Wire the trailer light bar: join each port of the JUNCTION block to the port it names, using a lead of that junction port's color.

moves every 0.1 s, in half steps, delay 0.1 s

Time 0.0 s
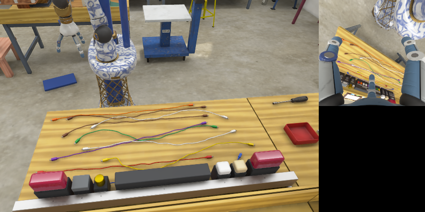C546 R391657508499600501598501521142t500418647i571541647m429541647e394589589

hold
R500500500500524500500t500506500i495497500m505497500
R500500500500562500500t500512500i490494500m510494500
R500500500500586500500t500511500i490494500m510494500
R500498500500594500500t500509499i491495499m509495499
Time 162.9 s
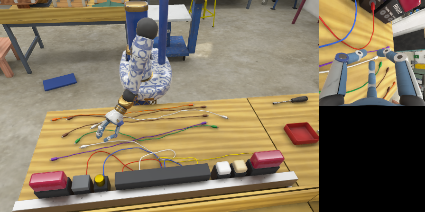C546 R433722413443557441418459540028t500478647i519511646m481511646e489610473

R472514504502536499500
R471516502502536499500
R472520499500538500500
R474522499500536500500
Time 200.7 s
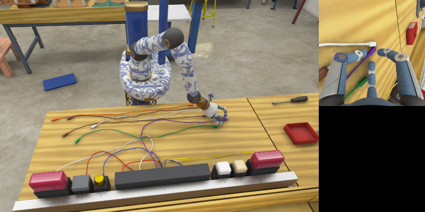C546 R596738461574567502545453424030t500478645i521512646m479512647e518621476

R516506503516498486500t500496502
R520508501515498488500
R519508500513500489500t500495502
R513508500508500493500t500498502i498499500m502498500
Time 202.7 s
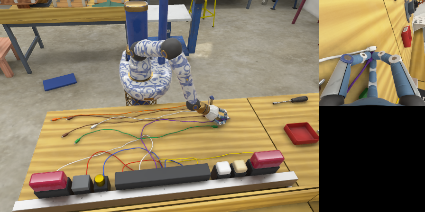C546 R600740462581557512541459418006t500488645i507504643m489509646e517630469

R500462500
R498450501t500503499i502501501m503495498
R498468501t500502499i504502502m501496498
R500490500
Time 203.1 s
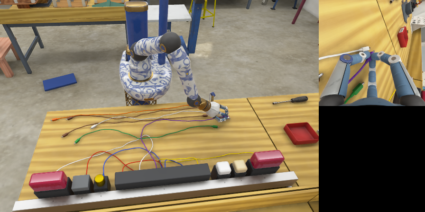C546 R600732462581557511541459418007t500487646i506504643m489508646e515624471

hold
Rm502496499
R499496498t500504499i499500500m504495498
R491482488t500505498i498499499m506495497
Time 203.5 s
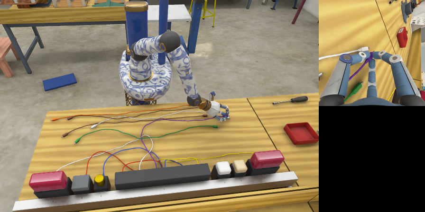C546 R600732462581557512541459418010t500486646i509505644m487508646e514623472

R485468476501504497500i497499499m506494497
R481472464500516489500t500506498m506494497
R479484459498528484500i498499499
R480492456500532483500
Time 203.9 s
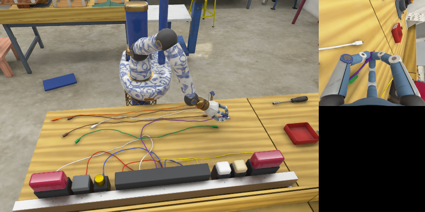C546 R597726456585553505531457415007t500487646i507504643m488508646e511621472

R479496452498534484500t500506497i499499499m506493496
R479500452496534482500t500505497
R481500454496536482500t500506496i499499499m507492495
R481498454495536485500t500507496i497498498m509491494e517514500
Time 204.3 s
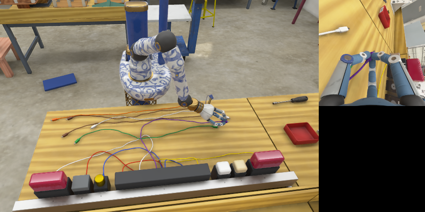C546 R593725444589542481503454412006t500488646i506503643m488508646e510622470

R480498452496536489500t500509496i496498498m510490494
R482498451497536491500t500510495i495497497m511489492
R482498451495538491500t500511495i495497497m513488492
R484498450495538493500t500511494i495497497m513488491
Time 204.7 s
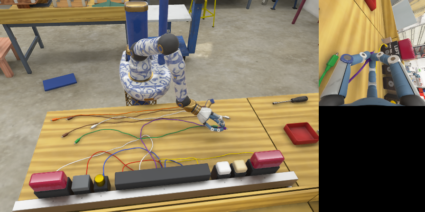C546 R588725433583534456476451416004t500488645i503502641m489508646e513625469

R484496450496538495500
R486494450499540496500
R485496448502540499500
R485496448504538501500
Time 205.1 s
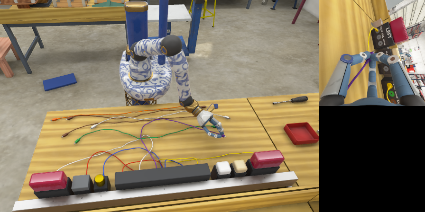C546 R584724420568531433451451428003t500488645i503502641m489508646e516627470

R487496447505538502500
R487496447508538504500
R488498449510538503500
R487500447511536502500
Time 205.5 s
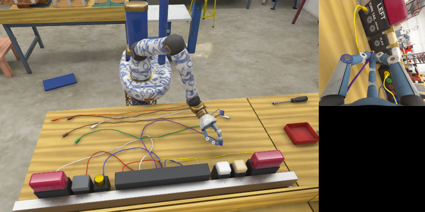C546 R579724408546535418434452442003t500488645i503502641m489508646e519627473

R488504449514536503500
R489510451514536503500
R487512452513534502500i496497497m512487491
R487516454513526500500
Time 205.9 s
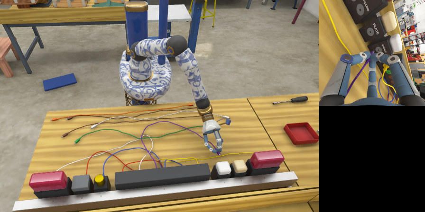C546 R575727396521544413422454458003t500488645i503502641m489508646e523629474

R488518460508518499500
R491510476504510501500
Rt500508496i501499500m507489494
hold
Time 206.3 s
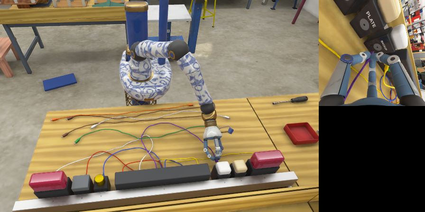C546 R573730389511549414417456465003t500488645i503502641m489508646e525634472

hold
R500500500
Rt500505498i504502502m504492497
hold
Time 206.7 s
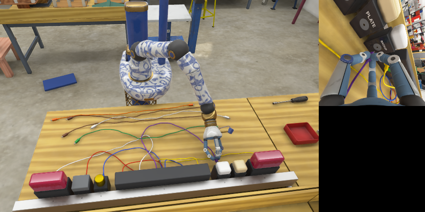C546 R573730389511549414417456465004t500488645i504502641m489508646e525634472

Ri502502502
R499498496502500499500
R497498480511504502500
R497496463522506503500
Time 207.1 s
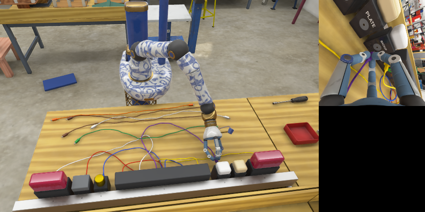C546 R572730389510551414417457465007t500487646i507504643m488508647e525634472

R502498470517504500500
R502498482t500507496i498499498m506491495
R500498489t500506497i500500499m505493496
R500500489
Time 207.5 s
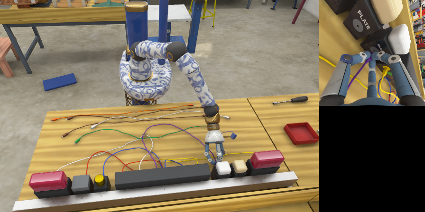C546 R572730383507559419416460463006t500488646i505503642m488508647e523635470

R500502489
R500500489i499500500m506492496
R498500490t500507497i498499499m508491495
R499500492t500508496i496498498m510491494
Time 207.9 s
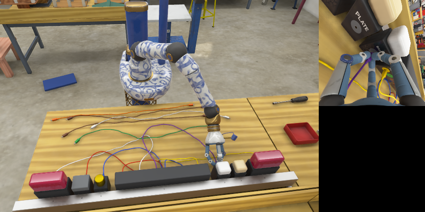C546 R573730381508559419416460463006t500488646i506504642m487507646e523636469

R499500492t500510495i495497497m511490493
Rt500511494i495497497m513489492
Rt500512494i495497497m514488491
hold
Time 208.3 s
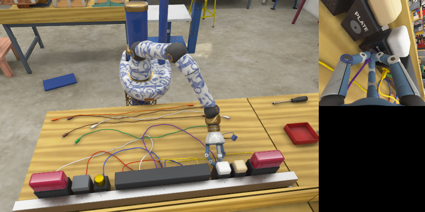C546 R573730381508559420416460463004t500488645i503502641m488507646e523636469

Rm514489491
hold
Rt500514492i492495494m518487488
R497504492t500523486i482489485m528481478
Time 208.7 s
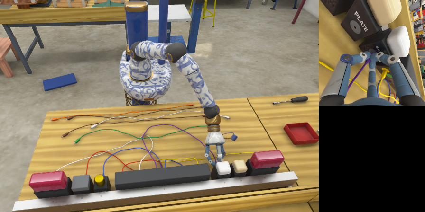C546 R573730381508559419416460463003t500488645i503502641m488507646e523636469

Rt500526482i478487479m532479472
Rt500526482m532478472
Rt500520487i483490485m525482481
R499502498t500507497i494497496m509493495
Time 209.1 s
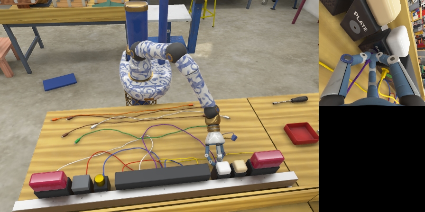C546 R572730381508559419416460463001t500489644i502501640m489508645e523636469

R501500502t500499500i501500501m499500500
Rt500498500i502501501m499500500
Rt500498500i503501501m499500500
R501500502500498500500t500498500i503502501m499500500
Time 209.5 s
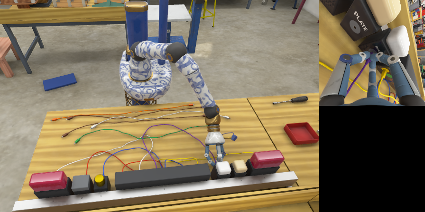C546 R572730381507559419416460463005t500487645i503502641m487509646e523636469

R499502504500496500500m499500499
R495506517500496500500m499500499
R493510528500496500500t500500501i506503505m501497500
R497508520t500502501i504502505m502497501
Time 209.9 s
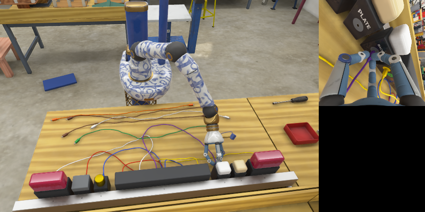C546 R572731384510559419417460461009t500485645i506504642m487509646e522635470

R500502506i507504504
Rt500504500m504497500
R500498500t500504501m504497500
Rt500504501m505497500
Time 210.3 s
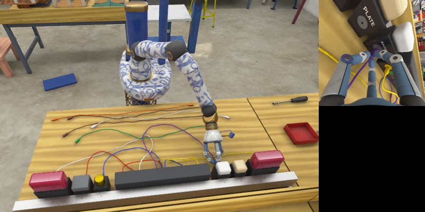C546 R572731385510559420417460460010t500489646i513508647m489506647e522634470

R499498498m500500499
R501498496t500510495i486492493m514492492
R499498492t500520487i474485482m526485480
R497498486t500528479i466480471m536479468
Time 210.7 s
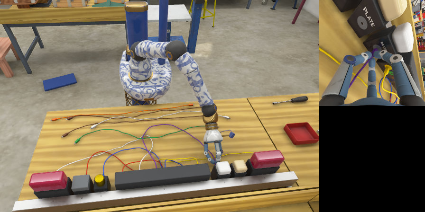C546 R572731385510559420418460460004t500491647i509505645m490506647e522634470

R497498480t500528480i469482472m536479467
R498500477t500525482i473484477m535480469
R499500479t500521485i480488483m530483475
R499500479t500518489i484490488m526486481
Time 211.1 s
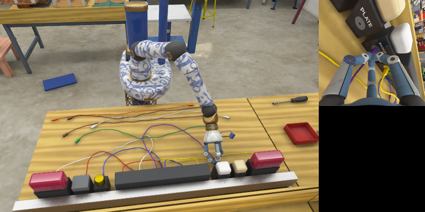C546 R572731384510559420418460460000t500493645i503502642m491504646e522634470

Rt500514492i488493493m522489486
Rt500510494i493496496m517492490
Rt500507497i498498499m512495494
Rt500504498i501500501m509497496
hold
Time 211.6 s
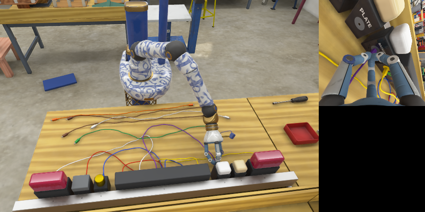C546 R572730384510559420418460460000t500491646i504502642m490504647e522634470

R496502484
R498502490t500501499i503502501m505499497
R499500498t500493500i510505502m497504499
R501498502t500488501i514508503m491507500
R500496506t500488501m490507500
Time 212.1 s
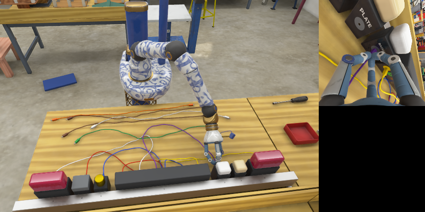C546 R572730384510559420417460460008t500487646i510506645m489506646e522634470

R497480522498498501500m492504501
R494464536496496501500t500497500
R491468546491486499500m499500500
R491480550484474497500
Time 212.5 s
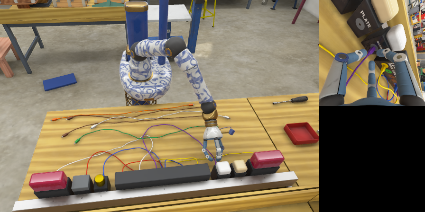C546 R571725389513557419419459459028t500477647i519511647m481511646e520626474

R490488555482468496500
R489494557483468493500
R490500559485466493500
R490502559485466495500
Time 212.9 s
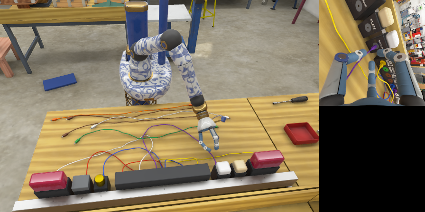C546 R570722400531547417427456448028t500477647i519511647m481511646e515622473

R490502559487464494500
R490504559490462495500
R488504560495462498500
R488504562497462499500
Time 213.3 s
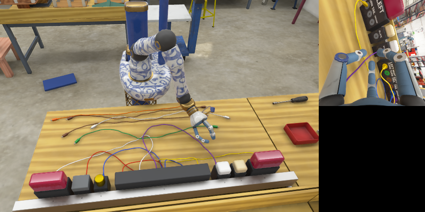C546 R569722414555537425441454434028t500477647i519511647m481511646e509621470

R488504562501462502500
R490504559501462504500
R491502557503462508500t500501500
R492502554506464511500
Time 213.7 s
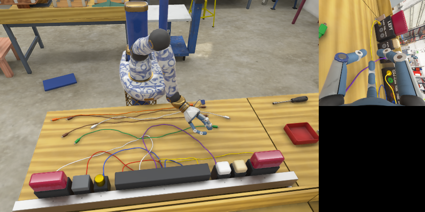C546 R567722429574538444462454420028t500477647i519511647m481511646e502619468

R496504553507464514500
R499508549506464517500e486478514
R506516545504466518500
R512522540504468518500
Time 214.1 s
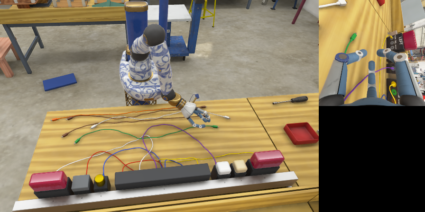C546 R567723442582547467490456411028t500478646i519511647m481511646e497614471

R520530527504474516500
R526532512504482511500
R518522504
R506508500501498502500
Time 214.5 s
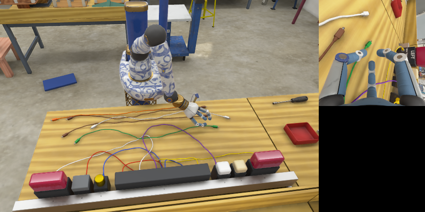C546 R571730449581556485512459410028t500478646i519511647m481511646e498616470

hold
hold
hold
R519506500
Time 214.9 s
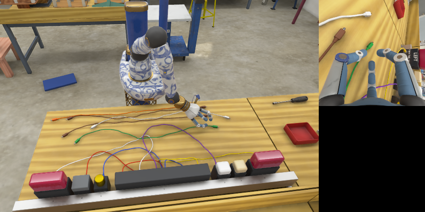C546 R572731449581557486513459410028t500478646i519511647m481511646e499617469

R542516500
R552522496
R548524497t500503500i498499500m502499500
R533524498498500501500t500508500i493496500m507497500
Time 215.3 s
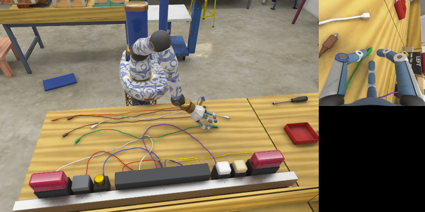C546 R580735449581557486513459410028t500478646i519511647m481511646e503621468

R519524500t500511500i490494500m510495500
R506518500t500502499i497498499m502499499
R500510500t500505498i493496497m507496497
R499508498t500505497i493496496m507494496
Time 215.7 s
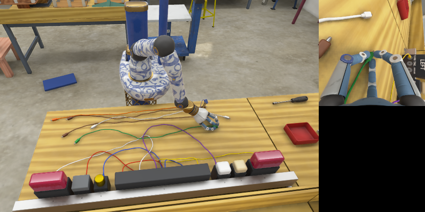C546 R584739448581557486513459410012t500486646i512507646m487509646e508626466

R499510498m506494497
R499510498t500503499m505493497
hold
Rm504491497
hold
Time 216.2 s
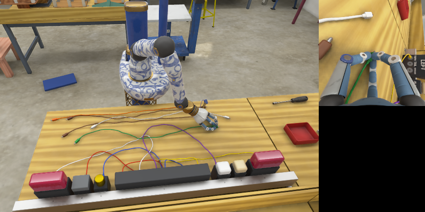C546 R584740449581557486513458410005t500489644i506504643m489510645e508627466

R499498496
R499484496
R497464499
R498452501e488460526
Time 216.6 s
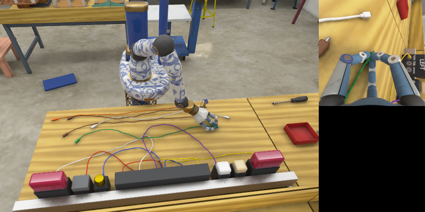C546 R584738448581557486513459410006t500487646i505503643m488508646e507625466

R501466502
hold
hold
hold
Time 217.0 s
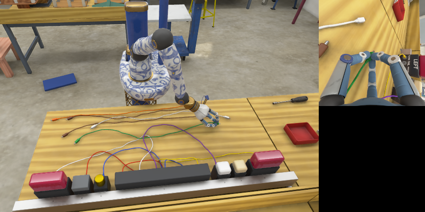C546 R584732448581557486513459410006t500487646i505503643m488508646e506620470

R488480491500502500500t500508496i496498497m509490494
R474464482500504500500t500510495i493496495m512489492
R463466469499516498500t500511495m512488492
R458476456499528498500i495497497
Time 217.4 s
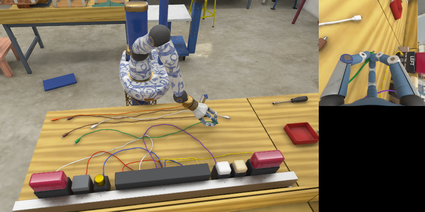C546 R580727446580557483510458410003t500487646i502501641m489508645e503616471

R457484447499534498500t500511495
R456488444497536497500
R456490444497536497500
R457492445497536499500
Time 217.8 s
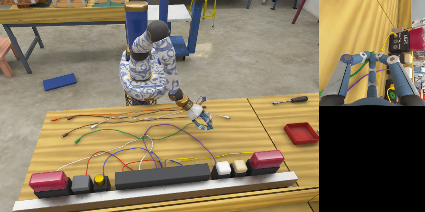C546 R571724433574556462487457411002t500488646i502501641m489508646e500612474

R457490445497536499500
R457490445497536497500m512487491
R459492445497536497500
R458492443497536499500
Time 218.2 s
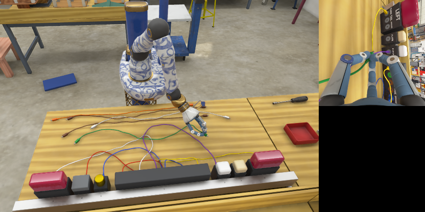C546 R561722420562554443463456418002t500488646i502501640m489507646e501611476

R459492445497536499500
R458492443497536497500
R462492442499536496500
R464494441499536498500
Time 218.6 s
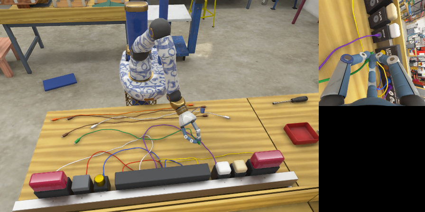C546 R551720407545552427442456432002t500487646i501501640m489507646e503611477

R466498440497536499500e530512502
R469502439497536497500t500512494i497497498m511486491e535520498
R476514441497536497500
R484528444497534499500
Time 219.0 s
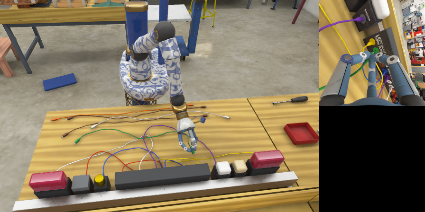C546 R543720393525550417425456451002t500487646i501501640m488507646e508614476

R493542458497526499500
R498546477497516499500
R499530492500508500500t500513494i495497497m515491491
hold
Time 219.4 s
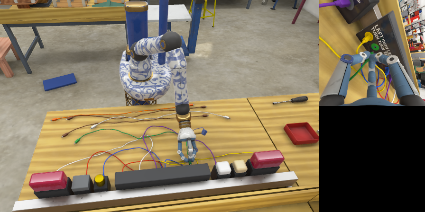C546 R540729385511549413417456465002t500487646i501501641m488507646e516624472

R500500500
hold
hold
Rt500508496i500499500m510492495
R500500500
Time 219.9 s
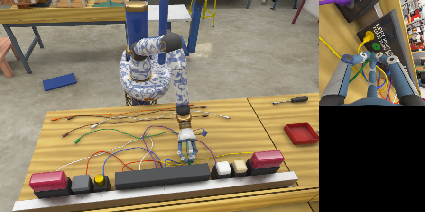C546 R540729385511549413417456465002t500488646i501501641m489508646e516625472

Ri499499499m510492494
hold
R499500498
R502500482
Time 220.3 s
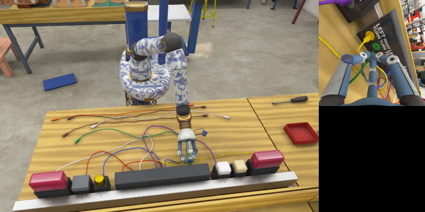C546 R540729385511549413417456465003t500488646i502502641m490509646e516625472

R504500469
R503500473500498500500i497498498m510490493
R501500485t500510495m511490493
R500500489m512490493
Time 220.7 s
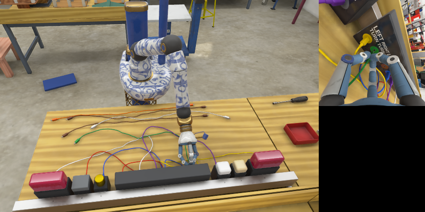C546 R541730380511549414417456465003t500488646i502502641m490509646e516627470

R502500487i496497498
R500500489m512490492
R500500489t500512494i495497497m514489491
R500502489i494496496m515489490
